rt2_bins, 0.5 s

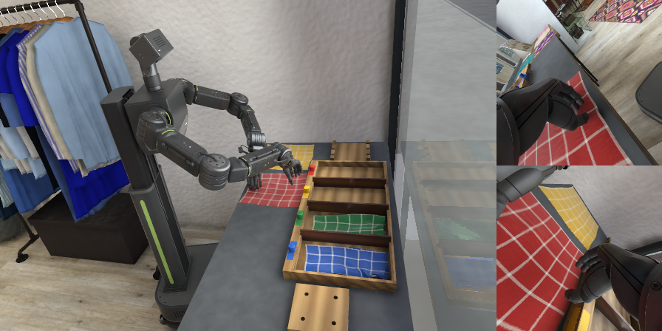R 557 -117 54, 17 -4 -98, 25 97 0, 44, tips 12 11 105, 18 67 106, 3 67 105, -11 68 102, -23 70 92. L 385 -72 13, 0 2 -100, 25 97 2, 16, tips 13 -30 103, 18 -60 105, 4 -57 105, -11 -54 102, -24 -56 92. Base. Camera 510 -1348 844, -9 87 -49, 99 2 -15

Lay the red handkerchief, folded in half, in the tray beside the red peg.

0 128 128 128 128 128 128 116 128 128 128 128 128 128 128 128 128 128 128 128 128 128 128 128 128 129 128 128 128 197 127 132 129 128 126 129 128 128 128 128 129 128 128 130 128 128 128 128
